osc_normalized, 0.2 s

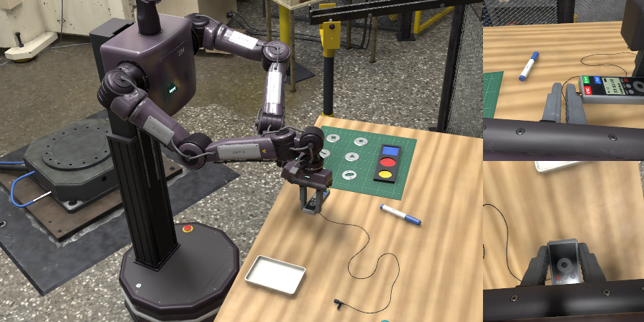R 687 -171 127, 8 -21 -98, -99 5 -9, 37. L 677 -56 129, 94 -7 -35, -9 -99 -5, 6. Camera 1228 -1411 1296, -42 69 -59, 87 48 -7

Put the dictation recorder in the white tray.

[0.000, 0.000, 0.000, 0.000, 0.000, 0.000, 1.00, 0.001, 0.017, 0.000, 0.000, 0.000, 0.000, 0.82]
